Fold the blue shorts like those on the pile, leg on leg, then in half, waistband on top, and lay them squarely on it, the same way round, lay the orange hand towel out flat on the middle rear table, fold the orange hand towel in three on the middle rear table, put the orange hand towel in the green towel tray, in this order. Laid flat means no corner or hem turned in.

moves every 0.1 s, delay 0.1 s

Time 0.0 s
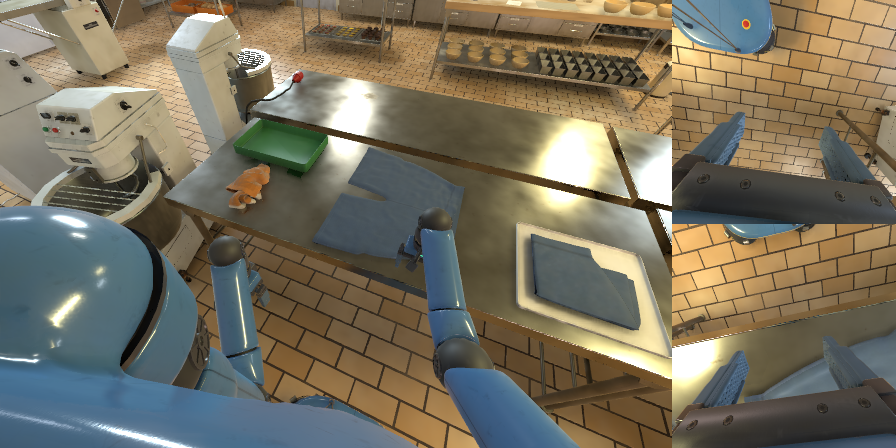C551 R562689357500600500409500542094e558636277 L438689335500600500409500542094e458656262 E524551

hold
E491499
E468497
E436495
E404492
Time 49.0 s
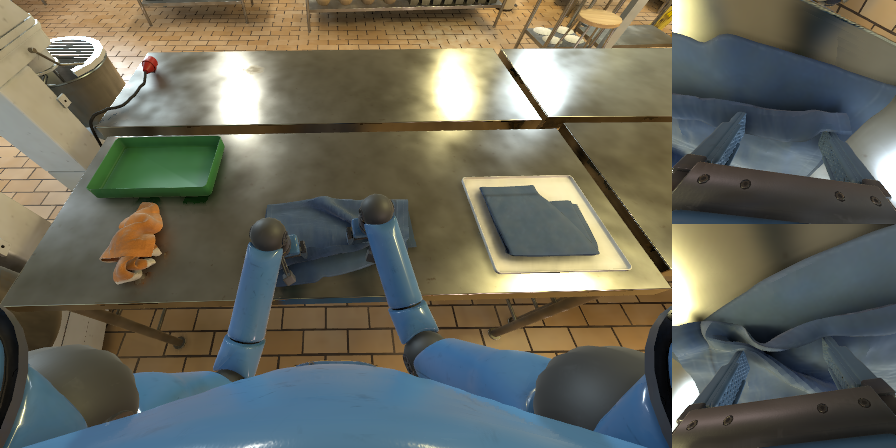C557 R524682354501597524401504487093e547651267 L465683338500597524402505481092e448654251 E500557

R501495499500500492500 L500501497
R501495498500500490500 L500501496
R502496497500500489500 L500501494
R502496496500500489500 L500501492
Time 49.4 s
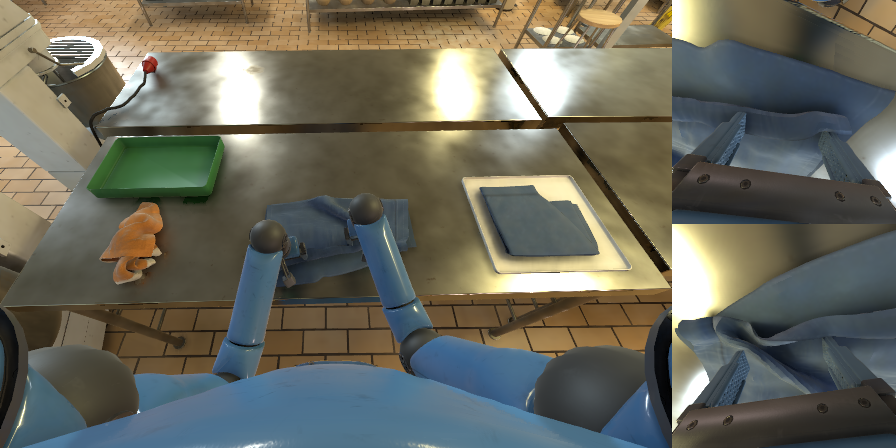C557 R525681353514596524402517487093e545650268 L465683336500597524402505481092e448654249 E500557

R502497495499500491500 L500501491
R502499493500500494500 L500500490
R502500490500500497500 L500500489
R502500486 L501500487
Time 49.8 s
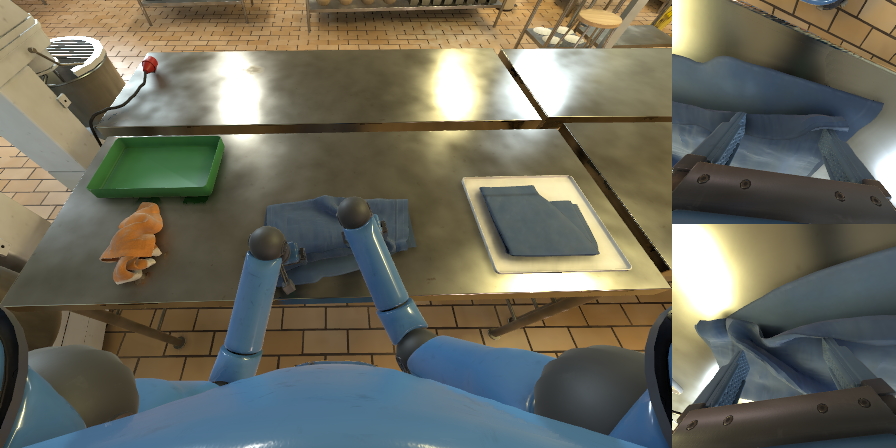C557 R526680350525594524405529487093e543650268 L465683332500597524402505481092e447654246 E500557

R502500483 L501499485
R502500479 L501500482
R501499476 L501500481
R501499475 L501500481
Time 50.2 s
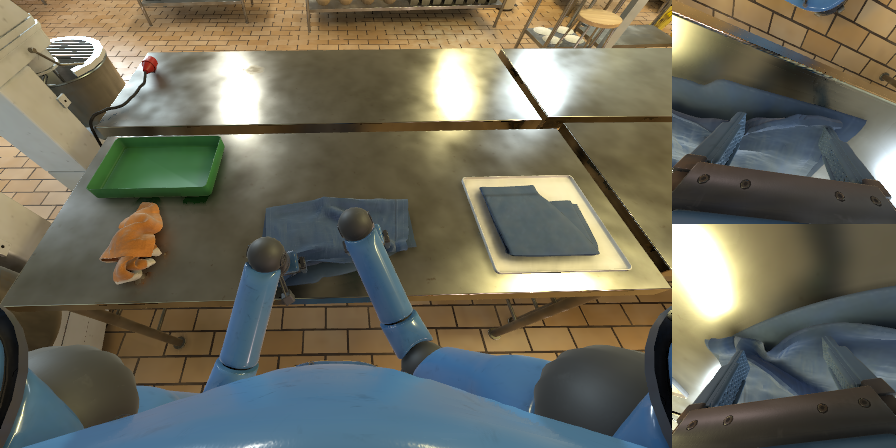C557 R526680342525594524405529487093e545652262 L466683325500597524402505481092e445654240 E500557

R501500474 L501500481
R501501473 L501500481
R501500474 L501500482
R501500475 L502500483
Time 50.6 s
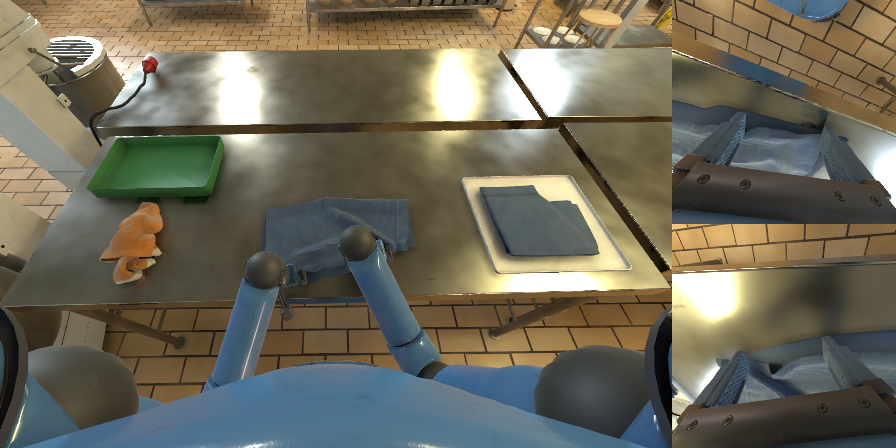C557 R527680331525594524405529487093e549654254 L466683317500597524402505481092e442653232 E500557

R501500477 L501500484
R500500480 L501500486
R500500488 L501500492
L500499498
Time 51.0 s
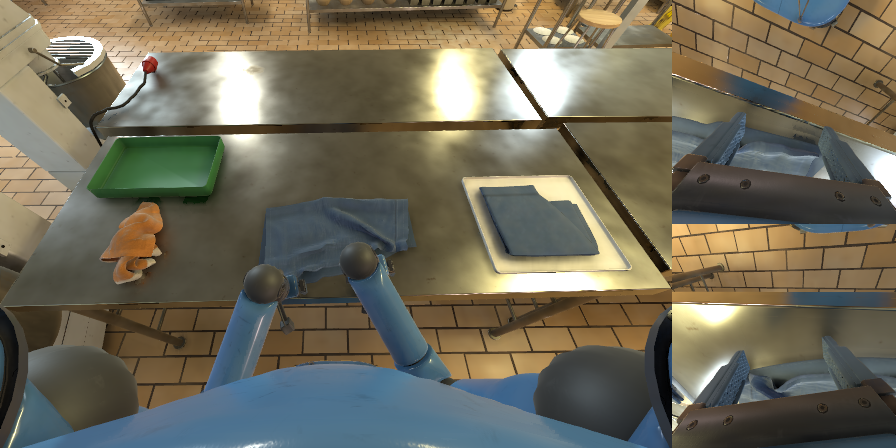C557 R527680321525594524405529487093e554654246 L467683311500597525402505481092e439652226 E500557

L500500500
hold
hold
hold
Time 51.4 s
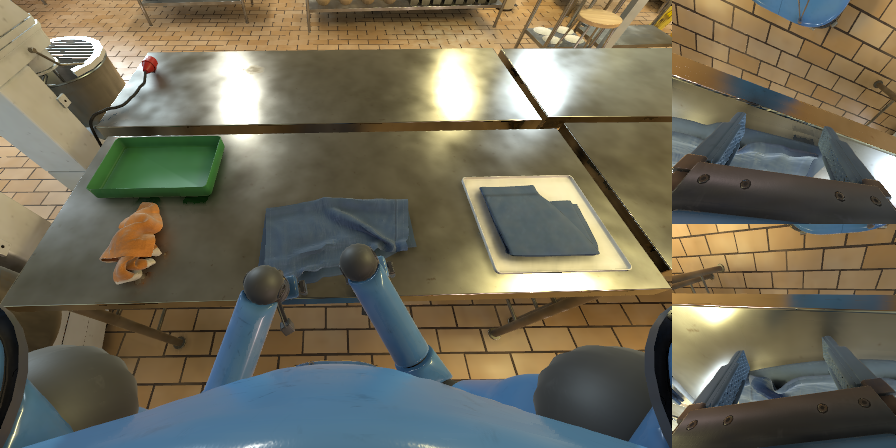C557 R527680321525594524405529487093e554654245 L467683310500597524402505481092e439652225 E500557

hold
R500500499
hold
hold
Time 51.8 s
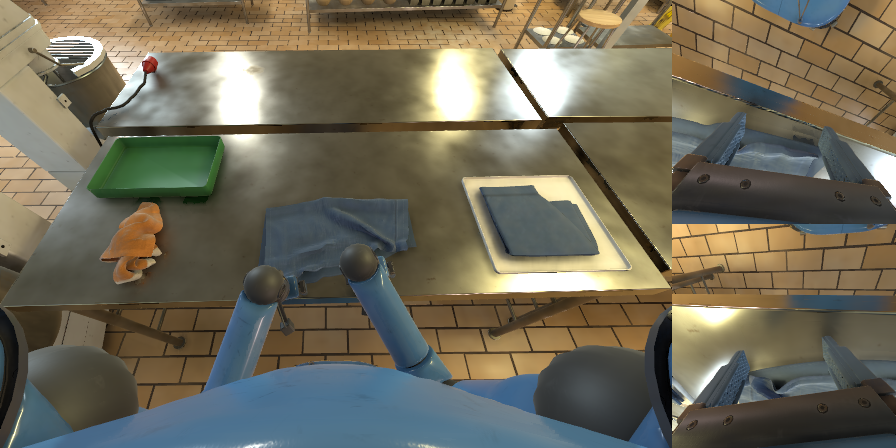C557 R527680321525594524405529487093e554654246 L467683310500597524402505481092e439652225 E500557

hold
R502495503501500503494 L499496501499500501494
R504491506502499506483 L498491502498501501483
R506490508503498508500 L498488503498501500500
R508490509503498509471 L497487504498501500471
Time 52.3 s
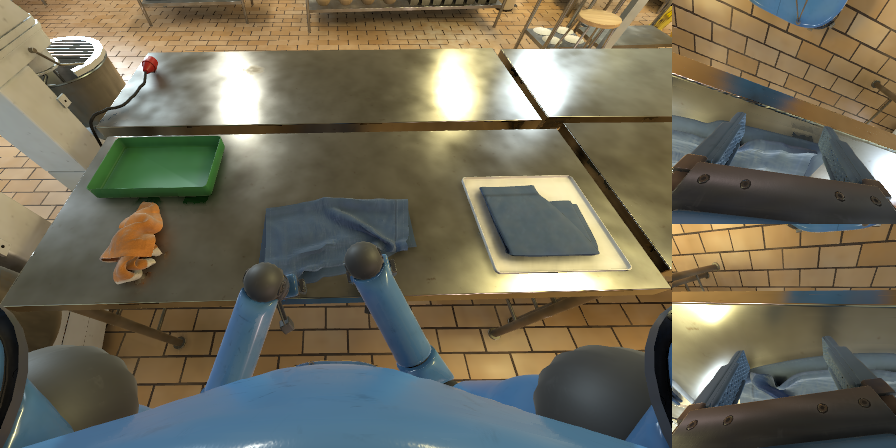C557 R528678322521594525404525487093e554654245 L466682311500597523402504481092e440652227 E500557

R509489512503498509500 L496488505497501501500
R510490514503498510484 L496489506497501501484
R511494518502499509500 L495493508497501500500
R514498521500499506489 L494497509498501500489
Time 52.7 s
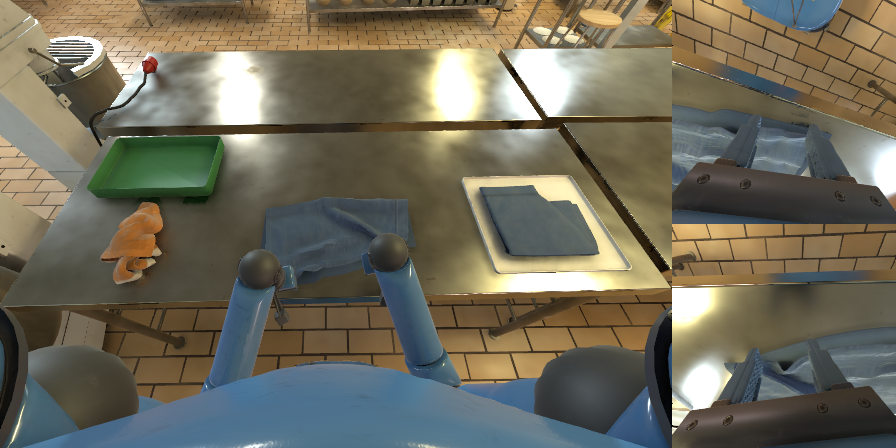C557 R532673327506595530402511485051e555654244 L465676313500598519402503483051e443653233 E500557

R517500528497500503500 L492500512
R521501534494500501489 L491501515500500500489
R523502538493500500500 L490502518
R524503539493500500490 L490503518500500500490
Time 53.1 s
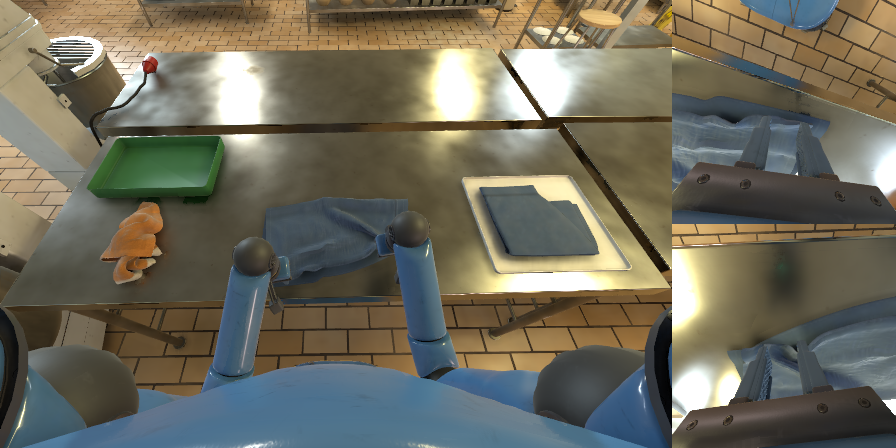C557 R539673339500597526401504484029e553654255 L461676318500598517401503483029e445654239 E500557

R522503537493500500500 L491503517
R519504531493500499491 L492503514500500500491
R513504521494500499500 L494503509
R508505512495500500500 L497504505
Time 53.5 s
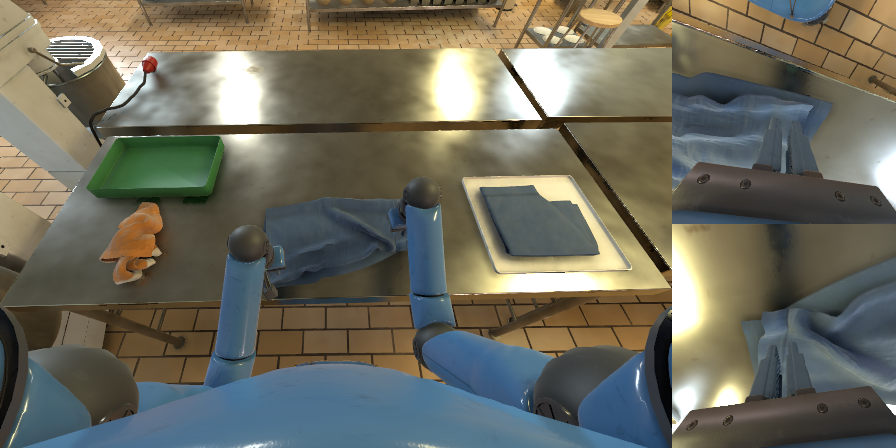C557 R549675355500599515401502483010e553649273 L457677325500599517401503483009e446654244 E500557

R503507505497500500500 L498505502
R501509501498500500500 L499507500
R500511499 L500509499
R500513499499500500500 L501509499
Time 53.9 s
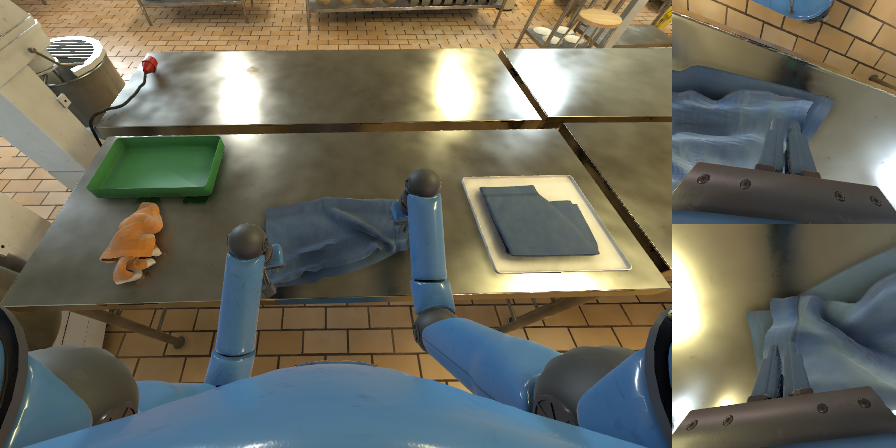C557 R551678359500600509401501483010e553648278 L456680327500599517401503483009e447654244 E500557

R500513500 L500509500
R500511500499500500500 L500509500
R500506500
hold
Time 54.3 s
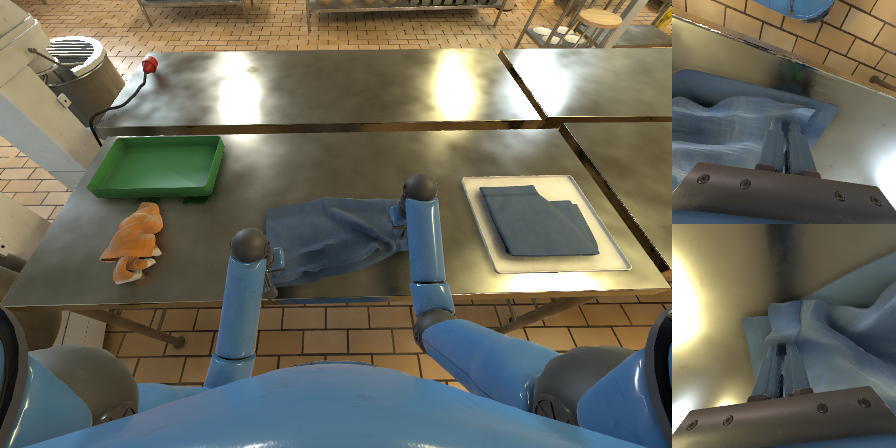C557 R551684358500600507401501483010e553648278 L456684327500599517401503483009e446654243 E500557

hold
hold
R499502500 L500502500
R499504500 L500503500
R500503500
